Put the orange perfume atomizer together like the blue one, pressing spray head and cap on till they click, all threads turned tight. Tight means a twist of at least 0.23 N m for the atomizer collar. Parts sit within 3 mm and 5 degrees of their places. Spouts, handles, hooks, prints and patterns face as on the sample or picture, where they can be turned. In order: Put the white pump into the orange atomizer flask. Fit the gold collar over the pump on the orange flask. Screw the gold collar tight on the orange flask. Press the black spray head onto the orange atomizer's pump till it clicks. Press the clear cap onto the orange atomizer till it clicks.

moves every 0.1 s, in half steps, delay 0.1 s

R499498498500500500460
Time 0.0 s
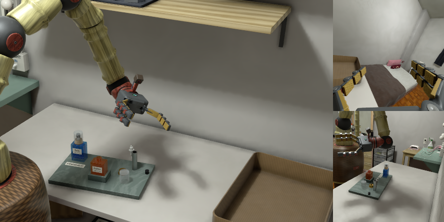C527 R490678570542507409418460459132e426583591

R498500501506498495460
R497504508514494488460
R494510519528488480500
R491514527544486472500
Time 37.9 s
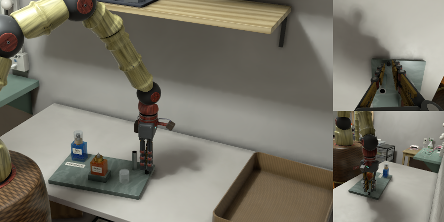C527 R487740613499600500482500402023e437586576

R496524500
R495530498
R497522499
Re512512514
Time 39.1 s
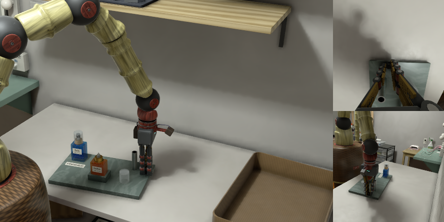C527 R487746613499600500482500402014e439590578

hold
hold
hold
hold
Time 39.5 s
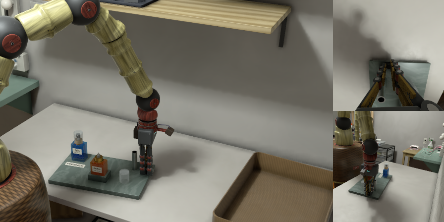C527 R487746613499600500482500402013e439590578

hold
hold
R497476499500506500500
R495452498500518500500
R486424498500538500500
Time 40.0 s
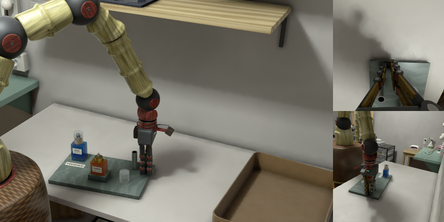C527 R487745613499600500481500402013e439589578

R471412494501560502500
R451406491501584502500
R429410486499602503500
R411424482498610501500
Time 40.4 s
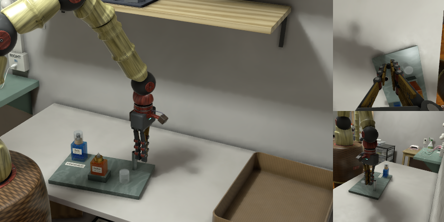C527 R481728612499600501444500417013e429577572

R399440481499612503500
R391460478499608503500
R389476479497600504500
R401492480497580504500
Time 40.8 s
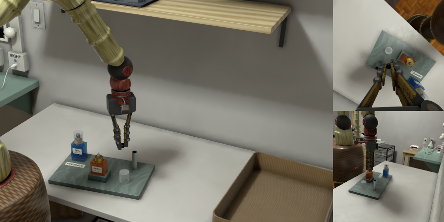C527 R462716608500600501402500480013e413564565

R418504483499558503500
R449518487501534502500
R474526493501516502500
R492518497
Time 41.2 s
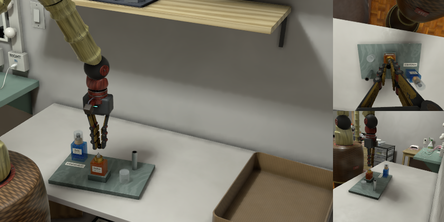C527 R445716605500600500403500524013e404561563

R499506498501502502500
hold
hold
R498496496
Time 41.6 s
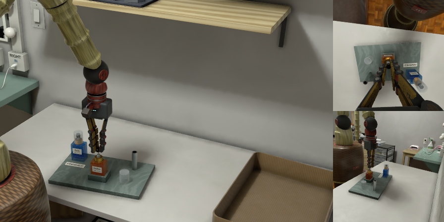C527 R444719605498600500404498527013e406562564

hold
hold
R501498497
hold
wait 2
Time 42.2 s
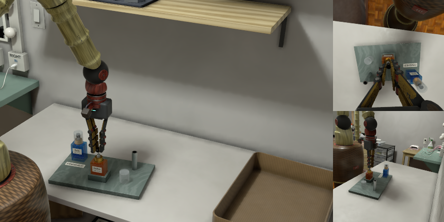C527 R444719605498600500404499527013e405562564

R500500496500494500500
R500502496500490500500
R501504497
R499502498
R499502498
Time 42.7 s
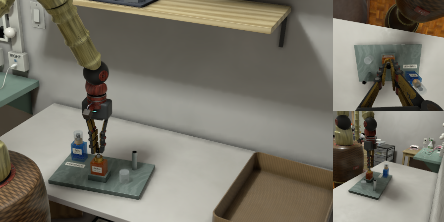C527 R445720605498600500403499523013e406562564

R498502496
R498506496
R498510496
R499514498
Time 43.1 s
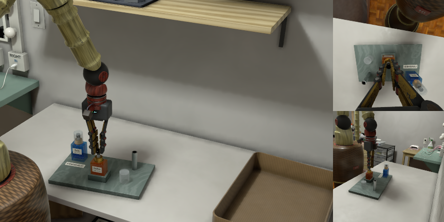C527 R445720605499600500403499523013e406563565

R498520496
hold
R498518496
hold
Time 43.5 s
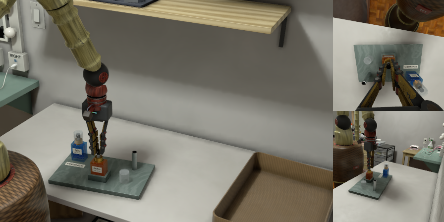C527 R445721605499600500403499523012e407563565

hold
R498506496
R498498496500500500510
R498496496
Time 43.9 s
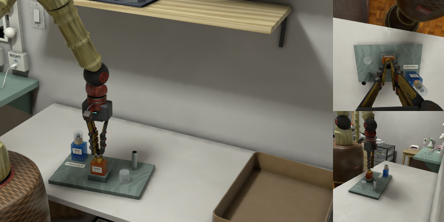C527 R445721605498600500403499523012e407563565

hold
hold
hold
hold
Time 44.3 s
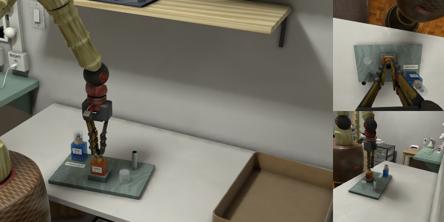C527 R445721605499600500403499523017e407563565

hold
hold
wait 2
R499484498
R499472498500500500477
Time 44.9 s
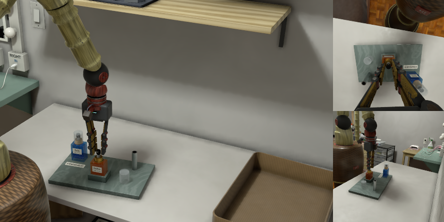C527 R444721605499600500403499523023e406563565

R499476498
hold
R499496498
hold
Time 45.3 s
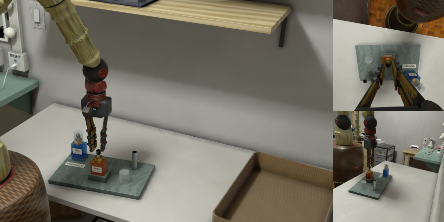C527 R444717605499600500403499523019e405561563

hold
R499498498
hold
hold
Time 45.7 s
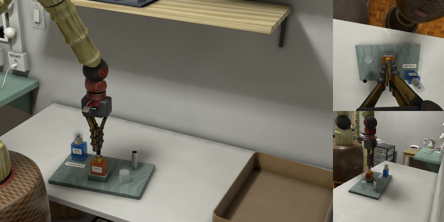C527 R444717605499600500403499523000e404561563

R499504498
R499510498
R501516497
R501518497
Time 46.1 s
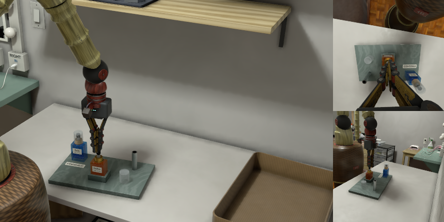C527 R444719605499600500403499523000e405562564

R500526496
R500536496
R498546496
R498550496
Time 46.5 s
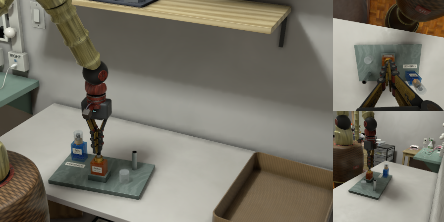C527 R444720605499600500403499523000e406563565

R502498499
hold
hold
hold
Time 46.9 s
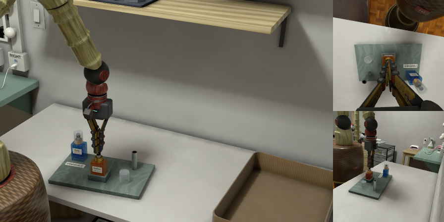C527 R445720605498600499403499523000e406563565

hold
R497496495502500499500
R498494496502500499517
R497490495
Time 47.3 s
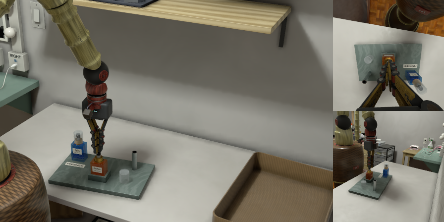C527 R445719605499600500403499523000e406562564

R497486495
R497486495
R497488495
hold
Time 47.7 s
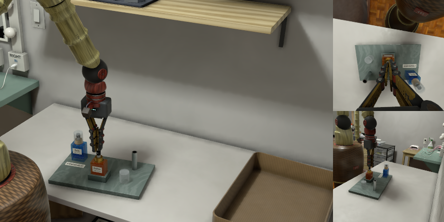C527 R444718604499600500403499523005e405561563

hold
hold
hold
hold
hold
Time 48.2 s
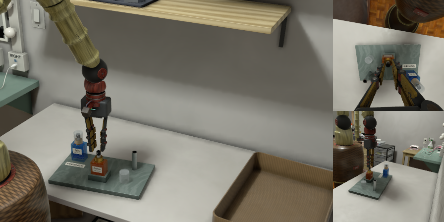C527 R444717604499600500403499523023e404561562

R505482497500510496523
R515468495500524491500
R533466490502546481500
R549476487504562476500
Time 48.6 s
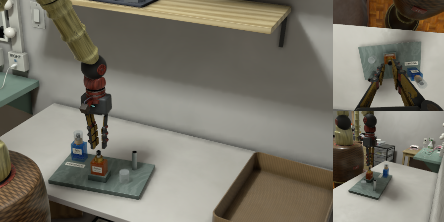C527 R446714604503600500406503534024e402559561

R554492487507568474500
R552506488511568472500
R545516487511566472500
R539520489515564472500
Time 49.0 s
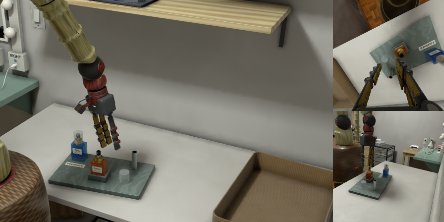C527 R457713601522598499434516573046e400560558

R531528491518562473500
R527534491521560474500
R525542492523560473500
R521552492526560472500
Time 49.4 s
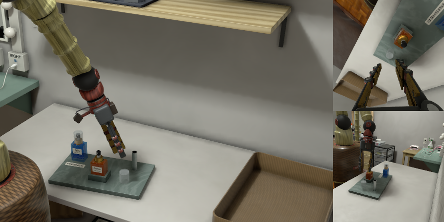C527 R464720600539592497475514596046e396570556

R513554494525550474500
R506546495518534482500
R501528497511518490500e497538504
R499514498504506496500e504514507
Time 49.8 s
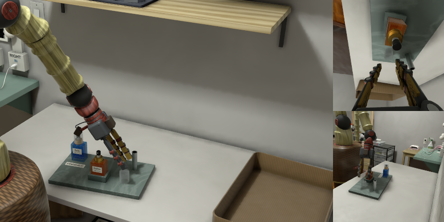C527 R467730599551586495507501600046e392586553

hold
hold
hold
R501514497e512510514
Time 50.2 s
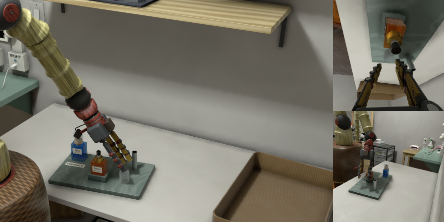C527 R467731599552585495508500600046e392588554

R501534497e520518526
R499546498e525524532
R499544498e522524531
R498534496502500499500e519520524
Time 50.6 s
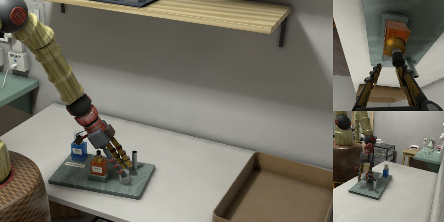C527 R467738599552585495508500600046e395590558

R498524496e515516517
R499510498
hold
hold
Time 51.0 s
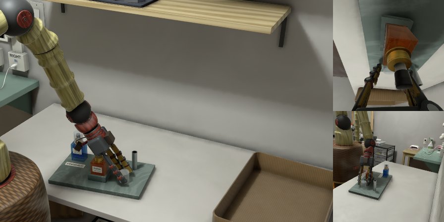C527 R467743599553585496509500600046e398594561

R499498498500500500479
hold
hold
hold
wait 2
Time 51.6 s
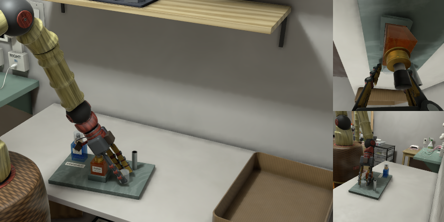C527 R467743599553585496509500600042e398594561

hold
hold
hold
hold
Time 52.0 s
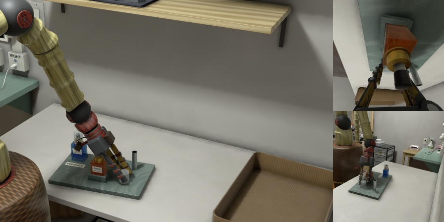C527 R467743599553585496509500600032e398594561

R501496497500500500490
hold
hold
R499498498
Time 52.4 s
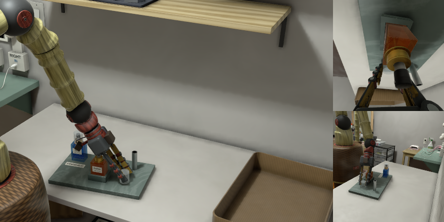C527 R467743599553585496509500600032e398593561

hold
hold
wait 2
R499478498
R499456498500498500500
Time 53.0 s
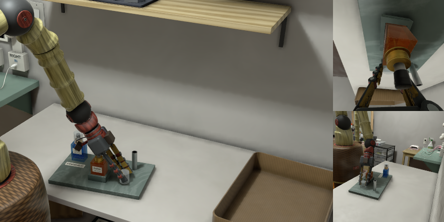C527 R467743599553585496509500600032e398594561

R494428501500494500500
R487412500500492500500
R473400504500490500500
R457400508498488501500
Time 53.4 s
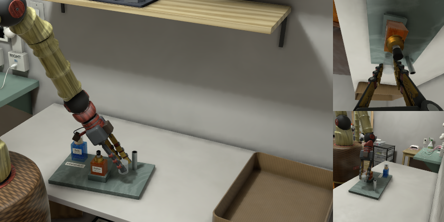C527 R465731599553585498505499600032e393584556

R436414511498486501500
R423434516498486501500
R422466514498490501500
R432496511498494501500
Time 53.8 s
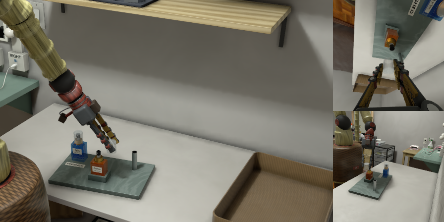C527 R454713602553585503495500600032e383571547

R459520507501496502500
R481532503
R497532499
R498528496
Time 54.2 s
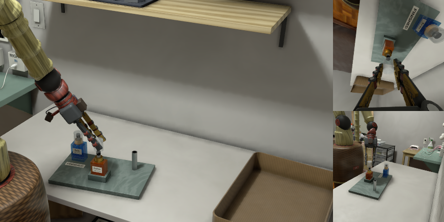C527 R444716604553585504492500600032e380572546

R500516496
hold
R501496497500500500500
hold
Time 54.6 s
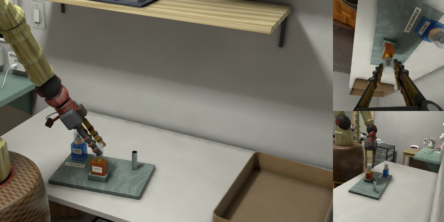C527 R444720604553585505492500600032e381575547

R499498498
hold
R501504497
R501508497
